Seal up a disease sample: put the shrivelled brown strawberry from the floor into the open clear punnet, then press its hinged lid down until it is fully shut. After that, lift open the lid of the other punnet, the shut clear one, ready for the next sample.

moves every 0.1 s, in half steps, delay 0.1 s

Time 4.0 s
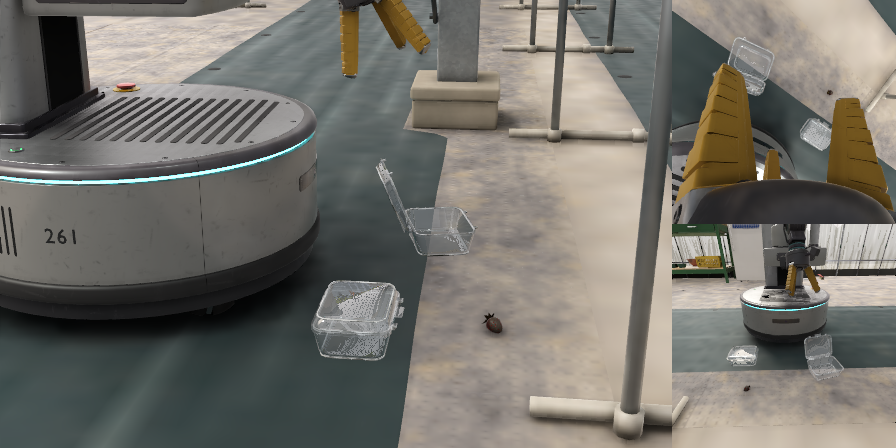C520 R521562601537593499563474427101e510440601

hold
R500506500
R500520500e502520499
R500534500e500536500
R499542498e500542500
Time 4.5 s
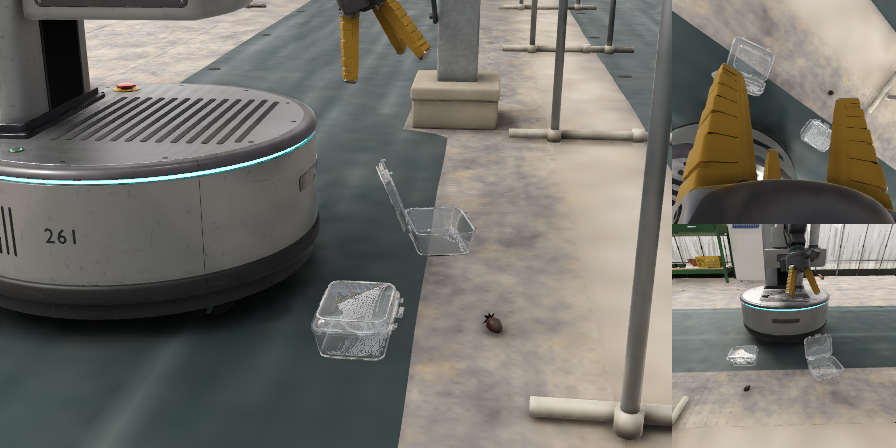C520 R521565601537593499563474427101e510442601

R499538498e497538499
R500526500e496526500
R500510500
hold
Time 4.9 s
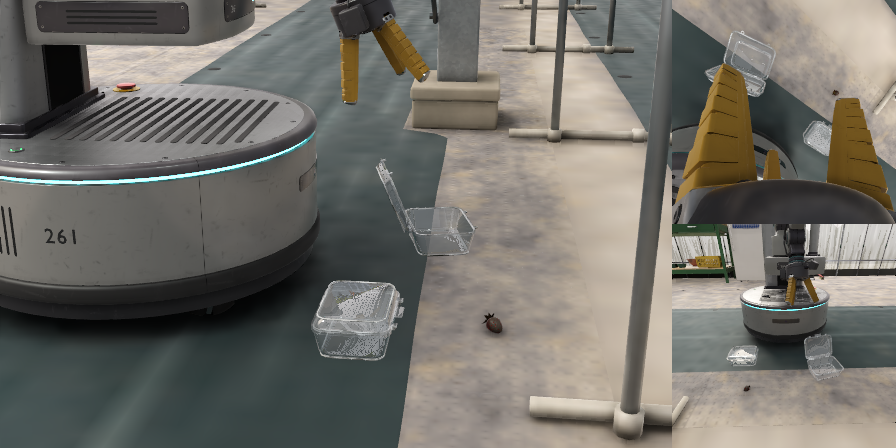C520 R521572601537593499563474427101e510450601

hold
hold
R511522473496498502484
R525544444492496502468
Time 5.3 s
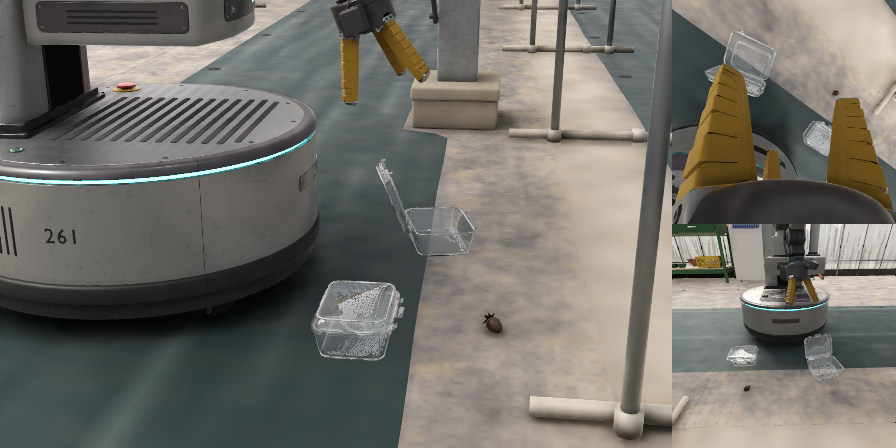C520 R522573600537593499564474427101e510450601

R530556428490496502500
R533560420489494505460
R535562415489492505460
R535562415489490505460
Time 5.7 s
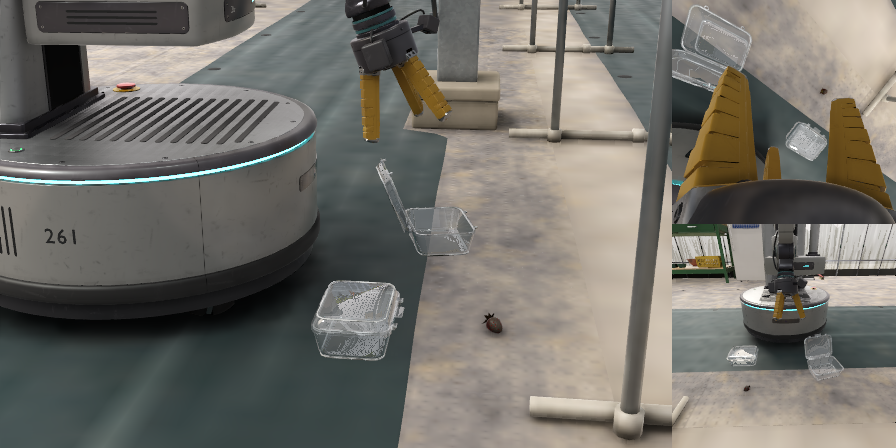C520 R529585585534594493567471432092e514461589

R533562416489488505460
R533562416489488505462
R533562416491488504500
R533562416492486506500
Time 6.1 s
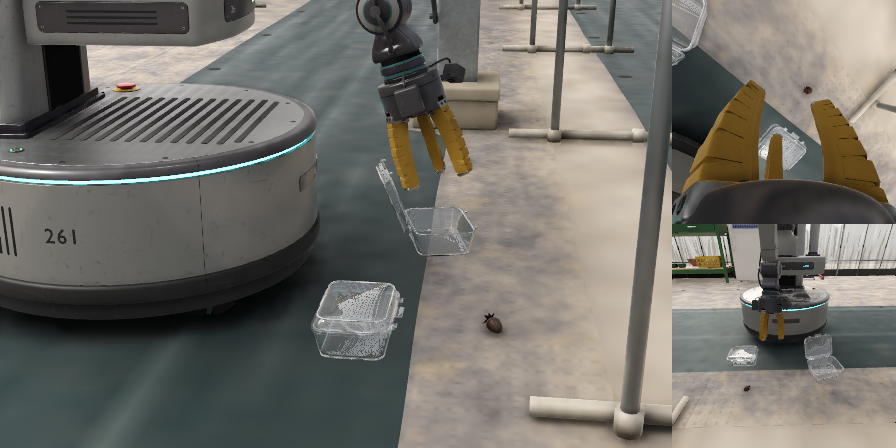C520 R537599567531594489574469441059e515474576

R532562418492484506500
R533562420491484504500
R531566430493486503500
R528568443495490504500
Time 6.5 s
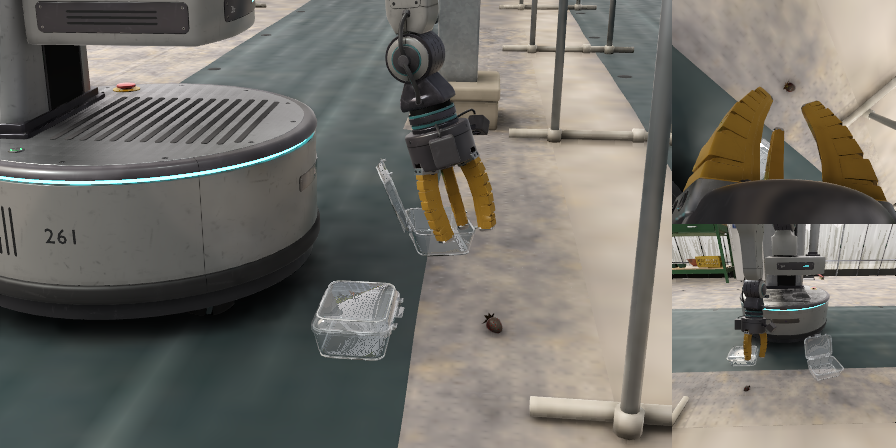C520 R544614550528595486582469452044e513489566

R524566462496494502500
R520556482
R510534493
R504510498
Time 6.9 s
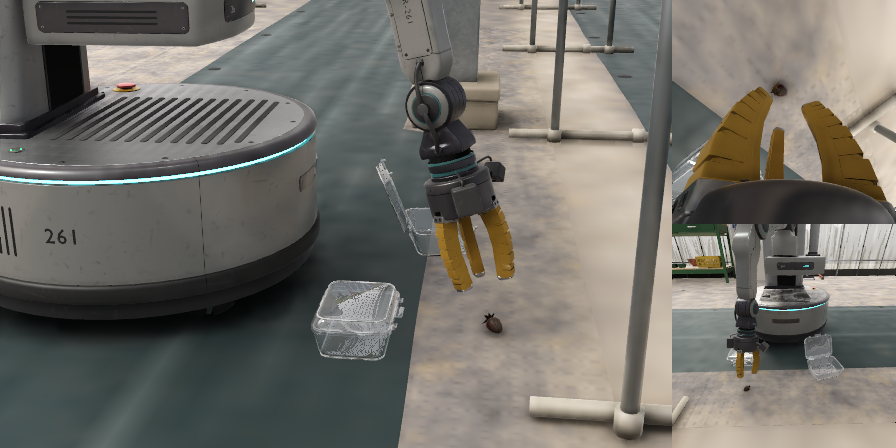C520 R549627543527595486584470456044e510506563

hold
hold
hold
hold
R510524502
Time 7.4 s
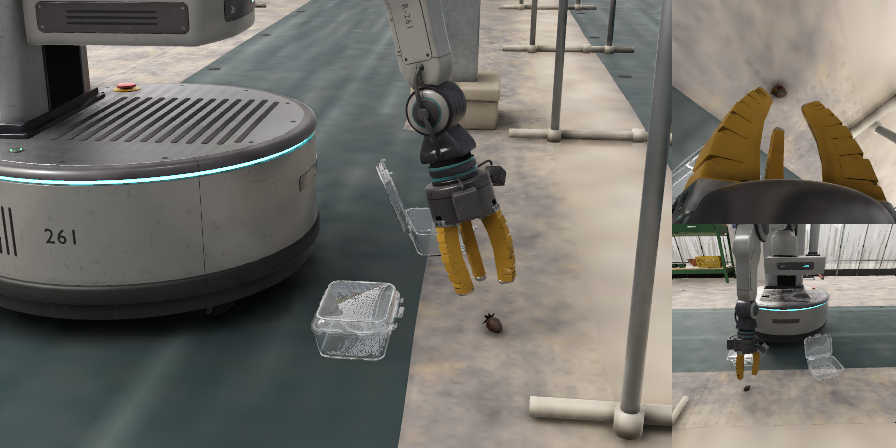C520 R549627543527595486584469456044e510508563

R517548503500498500500
R517552503
R515544499500498500486
R512538497
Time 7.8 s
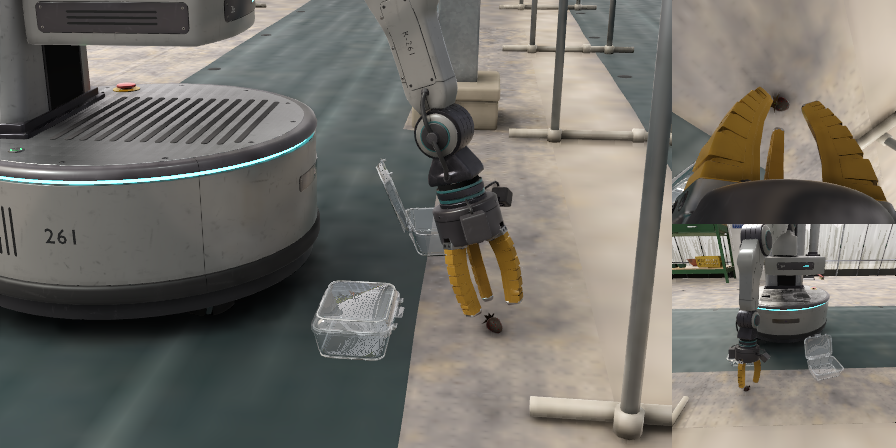C520 R552636543527595486585469457044e508518565

R509532496
R505518497
hold
hold
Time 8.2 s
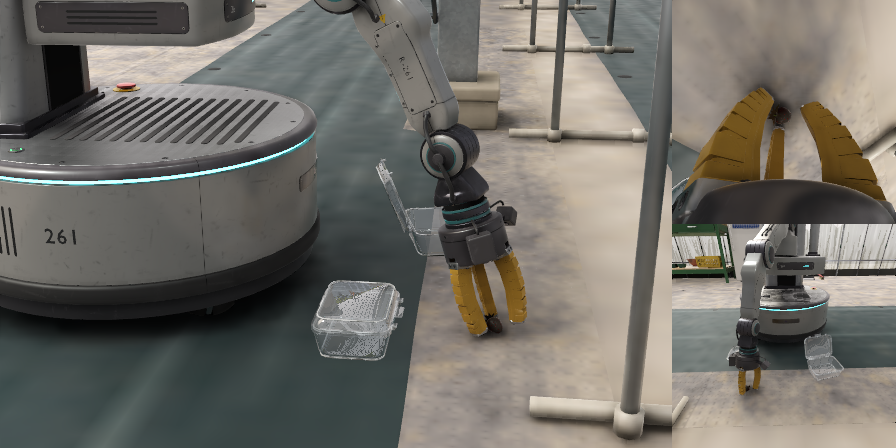C520 R554642542527595486585469457038e504529568

R500498500500500500477
hold
hold
hold
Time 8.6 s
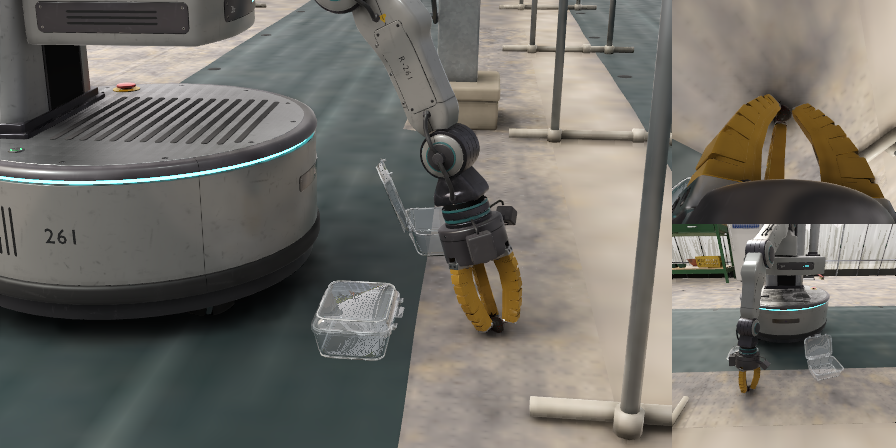C520 R554642542527595486585469457020e504529567

hold
hold
hold
hold
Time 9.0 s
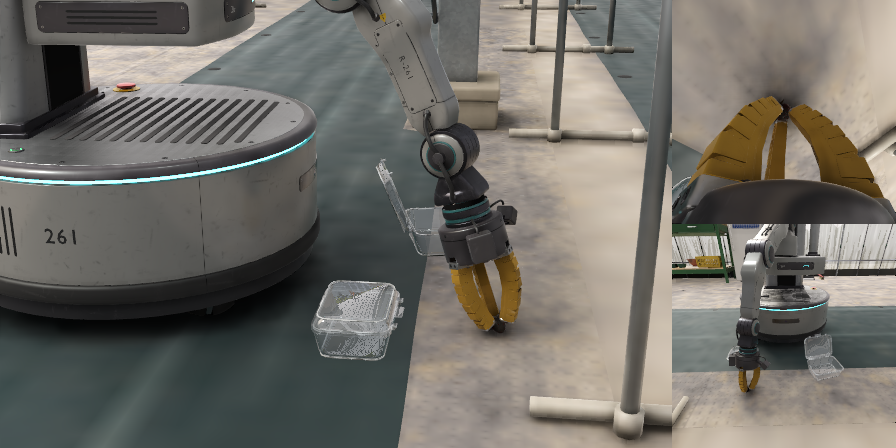C520 R554642542527595486585469457012e504528567

R500502500500500500517
hold
hold
hold
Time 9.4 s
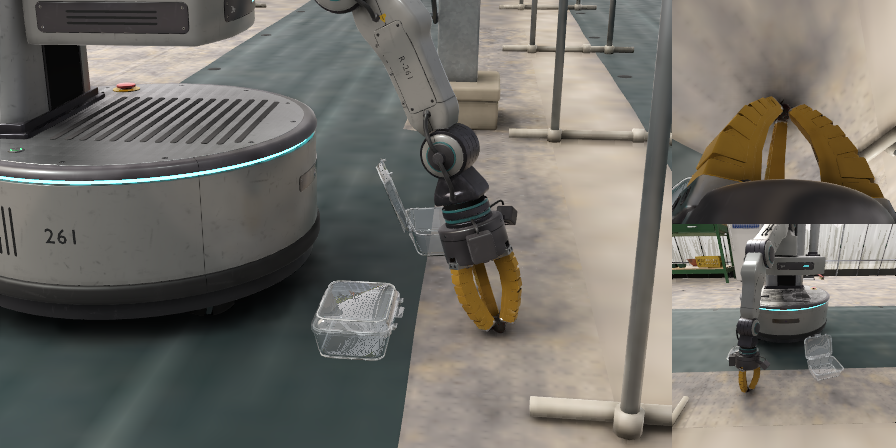C520 R554642542527595486585469457013e504529567

hold
hold
R502502499
R504506498
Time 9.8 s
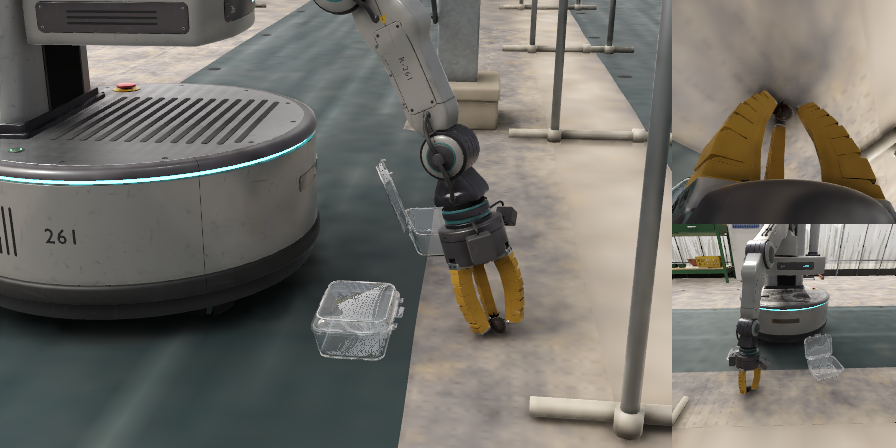C520 R554642542527595486585469457031e504529568

R502508499500500500480
hold
hold
hold
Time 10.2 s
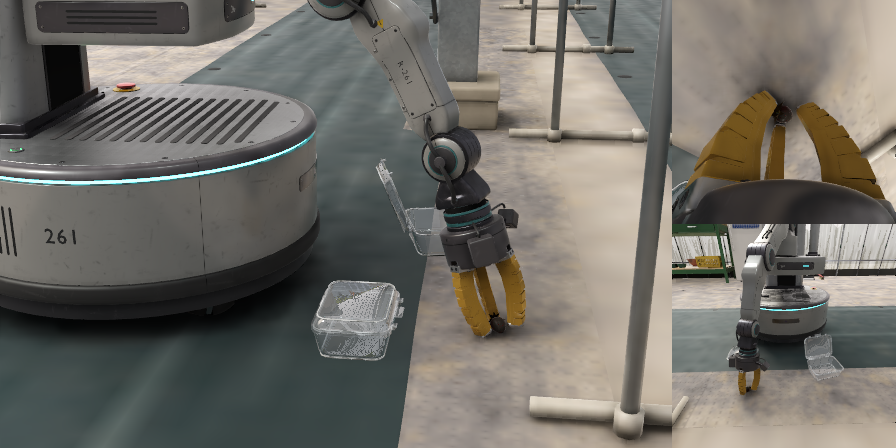C520 R554643542527595486585469457031e503531568

hold
hold
hold
hold
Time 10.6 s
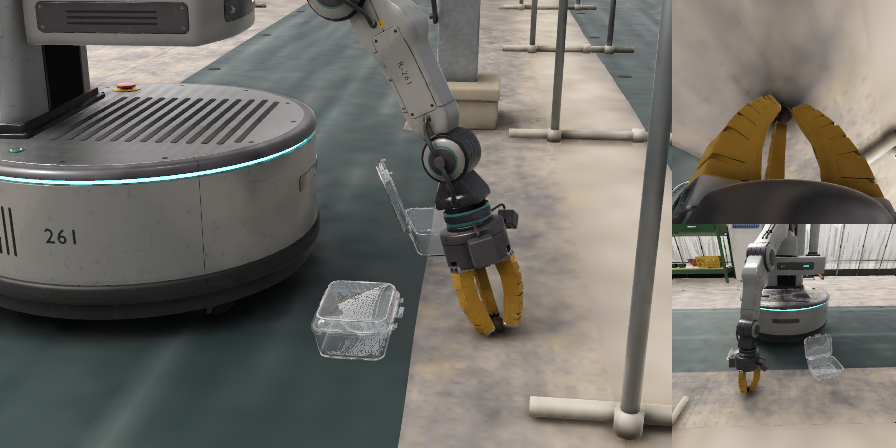C520 R554643542527595486585469457017e503531568

hold
hold
R493474503500500500494
R485446509
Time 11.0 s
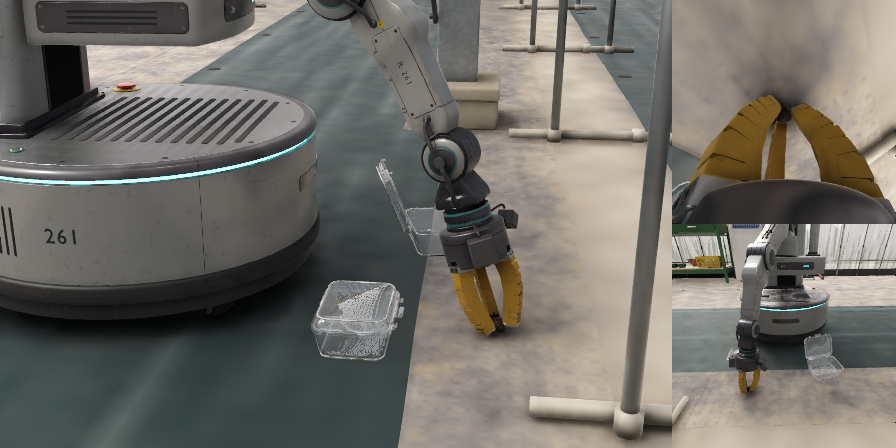C520 R554643542527595486585469457017e503531568

R480430523499498498500
R476434542498494496500
R480450565496488491500
R485470585495484489500
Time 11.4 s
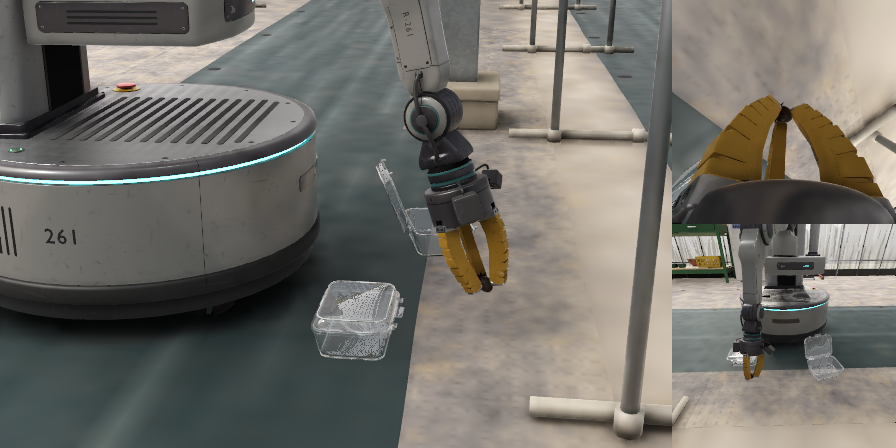C520 R550629549531594486585466460016e511510566

R485486595494480487500
R489492603495478485500
R489496604497478488500
R489496604499476494500
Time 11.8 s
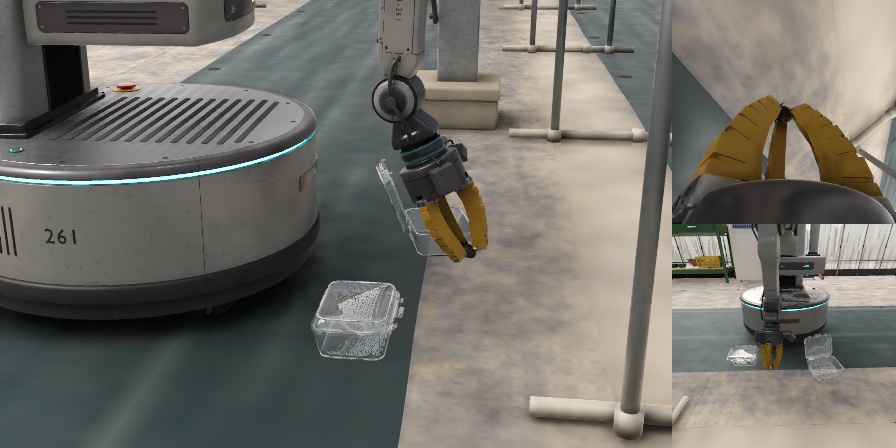C520 R546625570542590487586456475016e516504577

R488496607500474500500
R488496607503474505500
R489496604503474512500
R487496603501474517500
